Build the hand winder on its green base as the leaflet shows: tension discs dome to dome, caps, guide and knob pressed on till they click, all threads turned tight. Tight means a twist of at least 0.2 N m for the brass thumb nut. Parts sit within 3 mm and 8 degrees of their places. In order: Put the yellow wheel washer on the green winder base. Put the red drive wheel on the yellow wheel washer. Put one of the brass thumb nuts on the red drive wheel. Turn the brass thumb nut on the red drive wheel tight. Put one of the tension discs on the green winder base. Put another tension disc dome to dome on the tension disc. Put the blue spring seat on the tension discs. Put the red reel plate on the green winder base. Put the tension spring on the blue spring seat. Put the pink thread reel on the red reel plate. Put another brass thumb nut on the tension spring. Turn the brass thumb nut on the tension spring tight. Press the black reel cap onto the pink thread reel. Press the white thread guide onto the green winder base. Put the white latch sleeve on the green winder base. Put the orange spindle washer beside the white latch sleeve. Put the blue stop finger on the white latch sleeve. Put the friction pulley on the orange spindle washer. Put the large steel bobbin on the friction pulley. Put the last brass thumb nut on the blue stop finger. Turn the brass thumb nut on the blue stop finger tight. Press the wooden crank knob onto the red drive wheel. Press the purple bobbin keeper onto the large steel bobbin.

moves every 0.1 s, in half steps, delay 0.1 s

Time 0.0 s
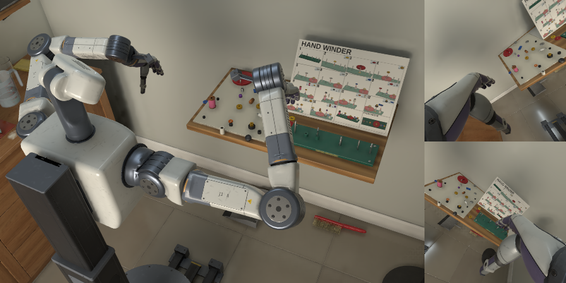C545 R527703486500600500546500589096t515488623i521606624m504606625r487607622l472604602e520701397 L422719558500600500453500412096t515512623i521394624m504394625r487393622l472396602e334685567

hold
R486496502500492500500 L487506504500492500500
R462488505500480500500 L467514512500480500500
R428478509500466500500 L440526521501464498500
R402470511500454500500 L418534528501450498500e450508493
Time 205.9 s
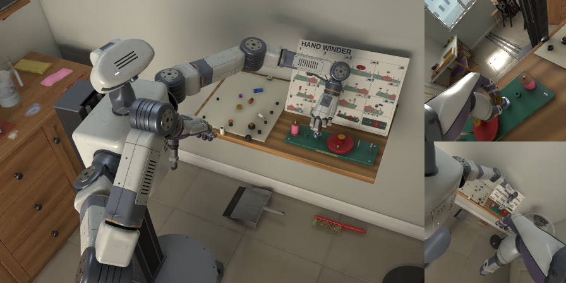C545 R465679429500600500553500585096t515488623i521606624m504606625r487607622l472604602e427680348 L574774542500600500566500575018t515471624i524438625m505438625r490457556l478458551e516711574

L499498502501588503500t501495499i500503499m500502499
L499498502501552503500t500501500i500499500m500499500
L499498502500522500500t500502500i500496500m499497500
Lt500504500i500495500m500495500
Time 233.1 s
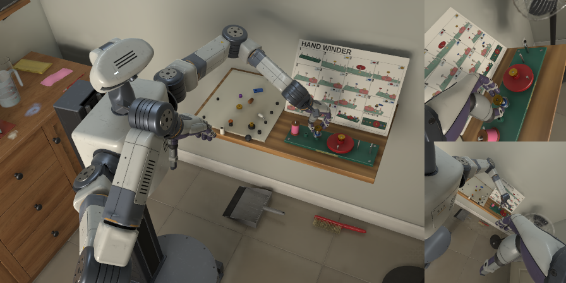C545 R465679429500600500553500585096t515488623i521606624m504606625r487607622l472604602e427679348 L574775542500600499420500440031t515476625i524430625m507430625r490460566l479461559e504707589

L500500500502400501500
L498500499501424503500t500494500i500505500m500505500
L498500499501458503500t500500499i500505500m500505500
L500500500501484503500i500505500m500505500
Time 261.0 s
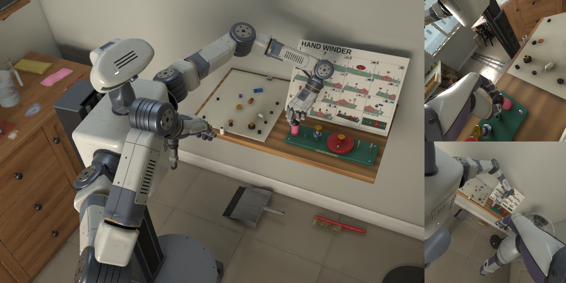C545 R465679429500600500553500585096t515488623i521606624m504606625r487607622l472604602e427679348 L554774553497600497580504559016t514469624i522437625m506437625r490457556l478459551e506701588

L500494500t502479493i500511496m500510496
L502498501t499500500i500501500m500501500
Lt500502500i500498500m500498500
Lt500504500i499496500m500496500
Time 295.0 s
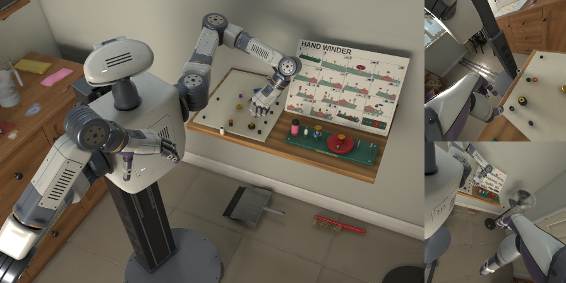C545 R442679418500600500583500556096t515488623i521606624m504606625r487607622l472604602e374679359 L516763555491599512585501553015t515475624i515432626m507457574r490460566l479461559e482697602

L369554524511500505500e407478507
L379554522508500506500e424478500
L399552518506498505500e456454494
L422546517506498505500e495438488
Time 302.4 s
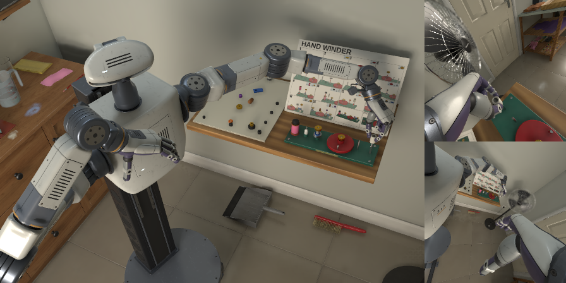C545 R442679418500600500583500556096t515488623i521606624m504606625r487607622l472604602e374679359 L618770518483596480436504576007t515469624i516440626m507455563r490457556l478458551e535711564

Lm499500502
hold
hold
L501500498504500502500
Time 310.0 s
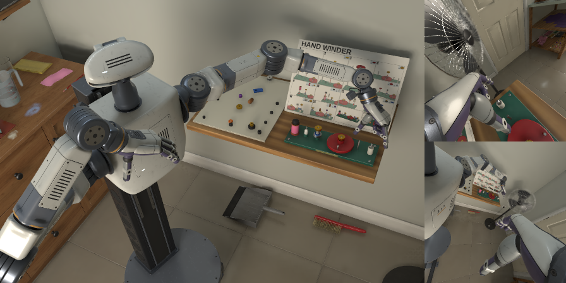C545 R442679418500600500583500556096t515488623i521606624m504606625r487607622l472604602e374680359 L616772519482597482427499568071t515512623i515395624m506456574r490460566l479461560e532711568

hold
Le498520499
hold
Le498526499
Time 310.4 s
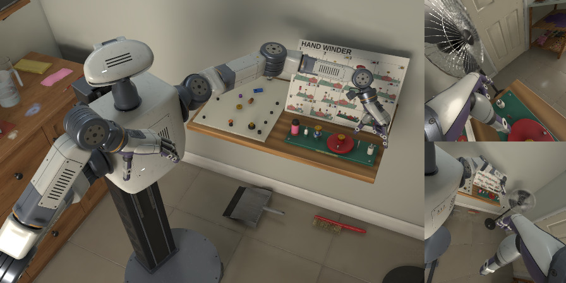C545 R442679418500600500583500556096t515488623i521606624m504606625r487607622l472604602e374679359 L616772519482597482427499569071t515512623i515395624m506456574r490460566l479461560e532713568

hold
Le496524500
Le496526498
Le496536496
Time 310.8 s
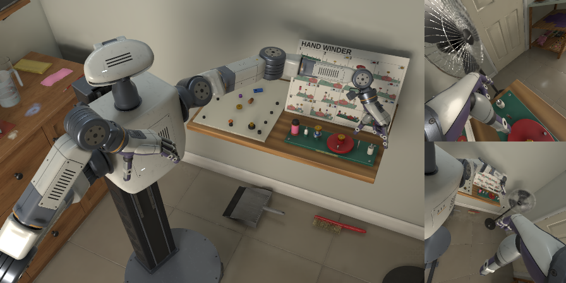C545 R442679418500600500583500556096t515488623i521606624m504606625r487607622l472604602e374679359 L616772519482597482427499568071t515512623i515395624m506456574r490460566l479461560e531717568

Le497536492
Le496540489
Le497542487
Le497546483
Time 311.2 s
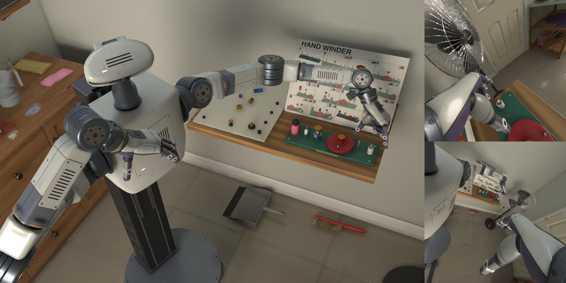C545 R442679418500600500583500556096t515488623i521606624m504606625r487607622l472604602e374679359 L616772519482597482427499568071t515512623i515395624m506456574r490460566l479461560e530726566

Le499546479
Le499544475
Le500546469
Le502544465
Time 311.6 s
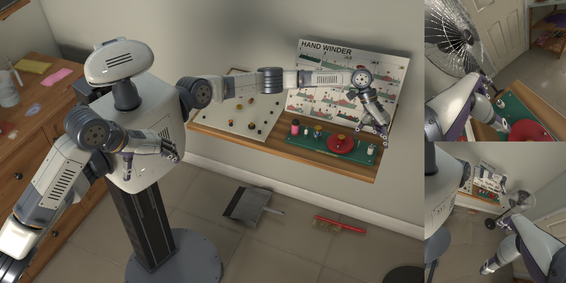C545 R442679418500600500583500556096t515488623i521606624m504606625r487607622l472604602e374679359 L616772519482597482427499568071t515512623i515395624m506456574r490460566l479461560e530733563

Le502544461
Le503540459
Le505536455
Le506532454
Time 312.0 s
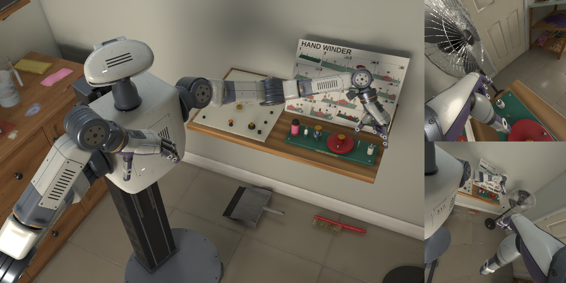C545 R442679418500600500583500556096t515488623i521606624m504606625r487607622l472604602e374679359 L616772519482597482427499568071t515512623i515395624m506456574r490460566l479461560e530742556

Le507528450
Le508524448
L497500501502498501500t500495501i500510502e506524449
L486494506503480499500t500489501i500518498e482542473
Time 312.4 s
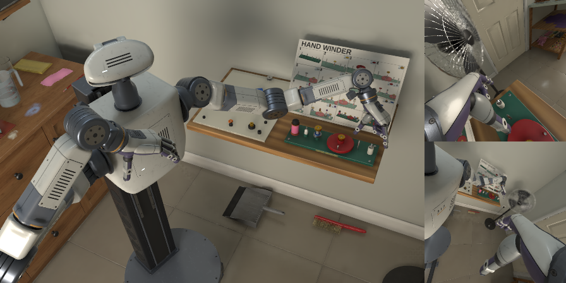C545 R442679418500600500583500556096t515488623i521606624m504606625r487607622l472604602e374679359 L616772519482597482427499568071t515512623i515395624m506456574r490460566l479461560e531748546

L471488512504462497500t500486501i500516497
L456484520504448497500t500488497i500513488
L448482523505444498500t500489492i501511485
L443484525505442498500t500487483i501510488
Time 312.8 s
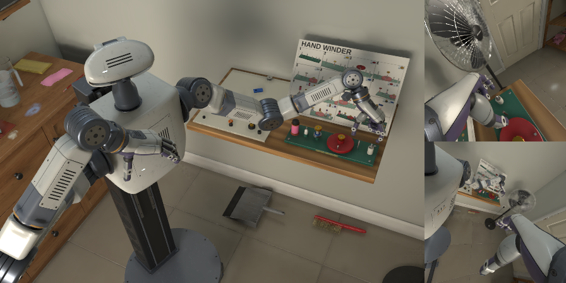C545 R442679418500600500583500556096t515488623i521606624m504606625r487607622l472604602e374679359 L612770521488597480414499551047t516497624i515415620m506456574r490460566l479461560e525758544

L437486527505440498500t500490485i501510494
L434490529504440500500t500489490i501509499
L430492532504442500500t501490496i501506499
L425494534505442503500t500497499i500502499
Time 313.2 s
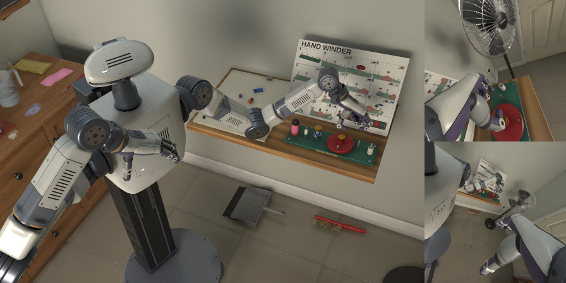C545 R442679418500600500583500556096t515488623i521606624m504606625r487607622l472604602e374679359 L600767527497598480401500513026t516483607i517429608m506456574r490460566l479461560e512769545

L422498535505442503500t500499499i501504498m500500499r500500499l500500499
L422500535505442503500t500499500i500501500m500500501r500499500l501500500
L422502535505442503500m500500501r500500501
L419502535506442505500m500500501r500500501
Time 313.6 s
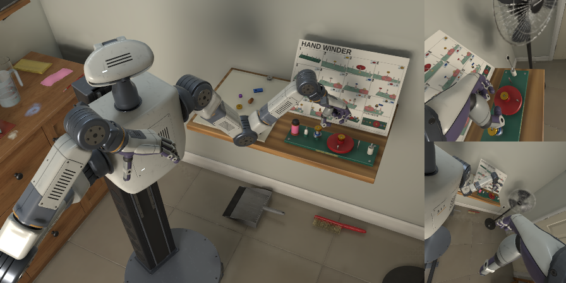C545 R442679418500600500583500556096t515488623i521606624m504606625r487607622l472604602e374679359 L585766534505599484404500472018t516478606i517433607m506456574r490460565l479461559e501777544

L419504535506444505500t500497499i500503499m500500499r500500499l500500499
L424506535506446505500t501497500i500500501m500500499r499500500l499500500
L428508535504448504500t500497499i500502499r500500499l500500499e474526435
L426510536504446506500t501499501i500498501m500500501r500500501l500500501e485532374
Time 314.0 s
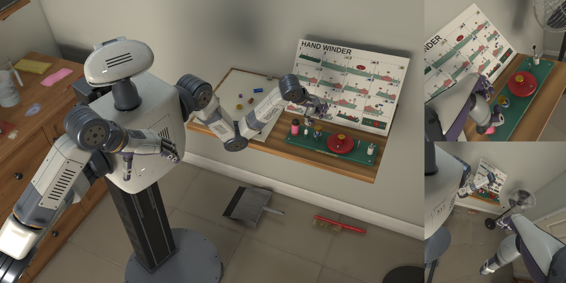C545 R442679418500600500583500556096t515488623i521606624m504606625r487607622l472604602e374679359 L570767542509599490422500438015t517475606i517434607m506456574r490460566l479461559e493781543

L420512534504444506500i500499500e488526355
L416514534504442509500e485514383
L417514536504442509500e482506415
L418516539503442508500e481502435
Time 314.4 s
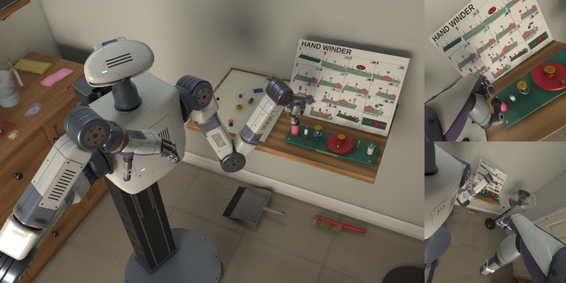C545 R442679418500600500583500556096t515488623i521606624m504606625r487607622l472604602e374679359 L554769550509599495451500413014t518474607i517432608m506456575r490460566l479461560e489786520

L419516540501442507500l500500499e483500440
L420518538501442507500e491494433
L421518536501442507500e499488428
L419522535501442507500e498492447
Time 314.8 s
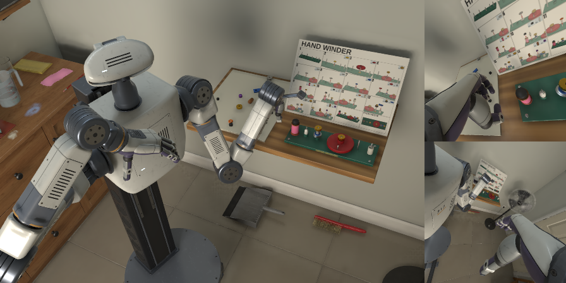C545 R442679418500600500583500556096t515488623i521606624m504606625r487607622l472604602e374679359 L537772558507600498489499401014t518474607i517432608m506456575r490460566l479461560e485786507

L421522536502442505500e489500486
L423522537500442504500e487506504
L421522536501440503500e488504505
L426522532499442502500e496500496
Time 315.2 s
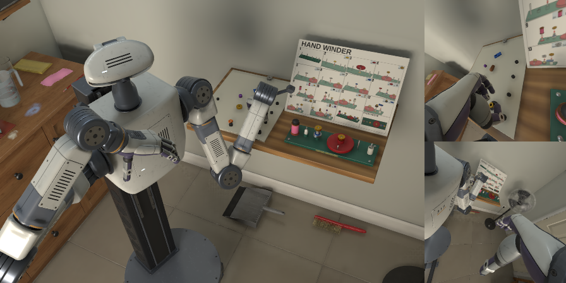C545 R442679418500600500583500556096t515488623i521606624m504606625r487607622l472604602e374679359 L521776566504600501529499404014t518474607i517432608m506456575r490460566l478461559e483786501

L425524529502440501500e508494484
L430524527503442499500e528484467
L434524525503442499500e544476457
L439524523503442499500e559468458
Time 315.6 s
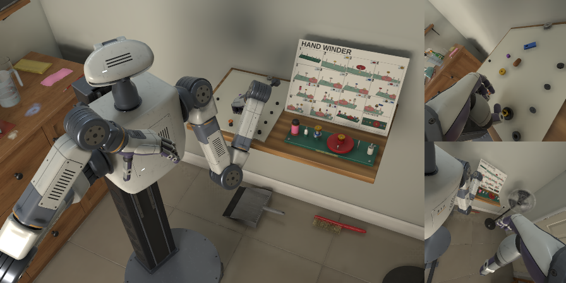C545 R442679418500600500583500556096t515488623i521606624m504606625r487607622l472604602e374679359 L506780572504600503565500424014t518474607i517432608m506456575r490460566l478461559e485785498

L443524520503444499500e567464465
L453522517503450499500e566464475
L462520512504456500500e559466485
L473516509504466500500e547472490
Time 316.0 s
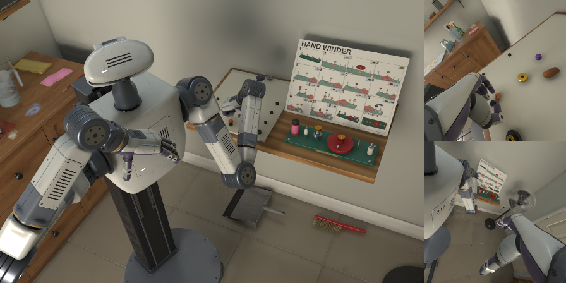C545 R442679418500600500583500556096t515488623i521606624m504606625r487607622l472604602e374679359 L494785576504600506588499453014t518474607i517432608m506456575r490460566l478461559e497778491

L484512505503478499500e535480493
L492506503e521488497
L497502501500496500500e510494498
hold
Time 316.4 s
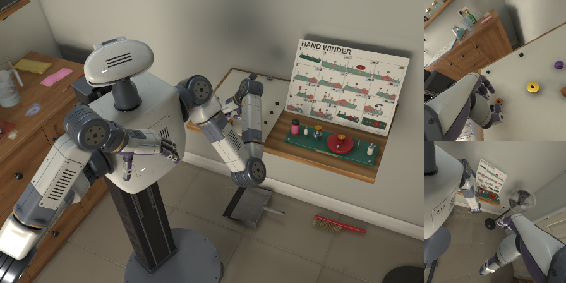C545 R442679418500600500583500556096t515488623i521606624m504606625r487607622l472604602e374679359 L490787577503600508595499469014t518474607i517432608m506456575r490460566l478461559e504774490

hold
hold
L500510500502500501500e500496491
L500520500e504492484
L501524498e507488481
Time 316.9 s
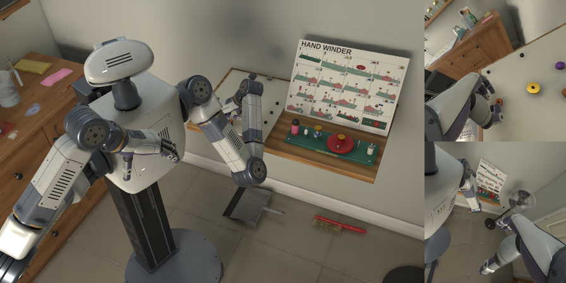C545 R442679418500600500583500556096t515488623i521606624m504606625r487607622l472604602e374679359 L490788577503600508595500470014t518474607i517432608m506456575r490460566l478461559e504773490

L503520499e510486485
L500516500e511486488
L500510500e513486491
Le510490494
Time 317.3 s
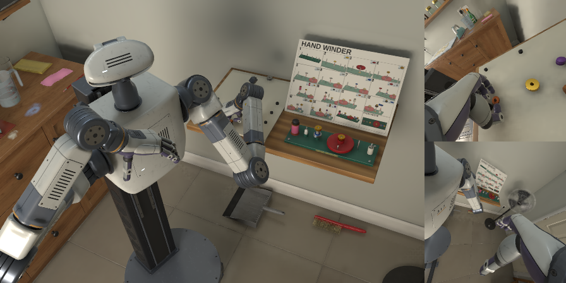C545 R442679418500600500583500556096t515488623i521606624m504606625r487607622l472604602e374679359 L490792577503600509595500469014t518474607i517432608m506456575r490460566l478461559e506771486

hold
hold
L500502500t500495499i500505500
hold
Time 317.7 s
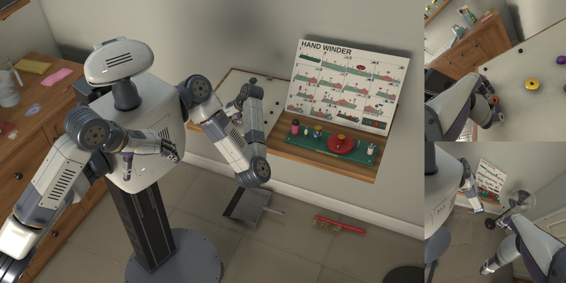C545 R442679418500600500583500556096t515488623i521606624m504606625r487607622l472604602e374679359 L490792577503600509595500470014t518474607i517432608m506456575r490460566l478461559e507769486

Li501505500
Lt500498500i501505500
Li501505500
Lt500501500i499500500
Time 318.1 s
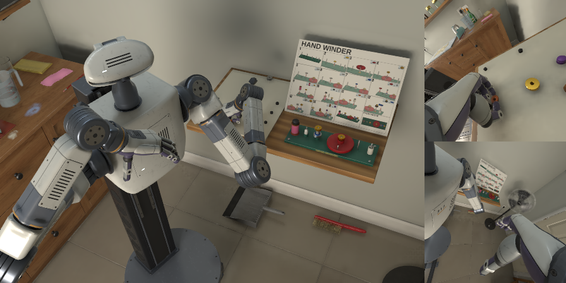C545 R442679418500600500583500556096t515488623i521606624m504606625r487607622l472604602e374679359 L490793577503600509595500470007t518469606i518438608m506456575r490460566l478461559e507769486

Lt500500499i500501499m500500499r500500499
Lt500497498i500503498m500500497r500500497l501500497
Lt500495498i501506498
Lm500500497r500500497
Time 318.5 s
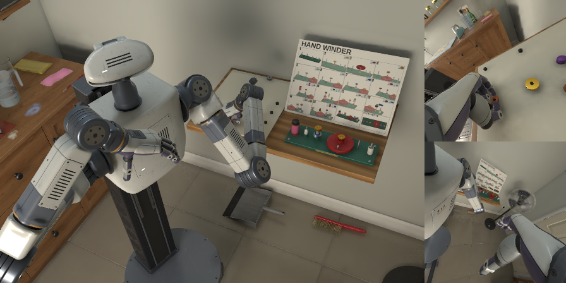C545 R442679418500600500583500556096t515488623i521606624m504606625r487607622l472604602e374679359 L490793577503600509595500470007t518469606i518439608m506456572r490460564l479461557e507769486

Lt500498499i501504499m500500497r500500497l501500498
Lm500500497r500500497l500500498
Lm500500497r500500497l500500498
Lt500497498i500505498m500500497r500499497l500499498
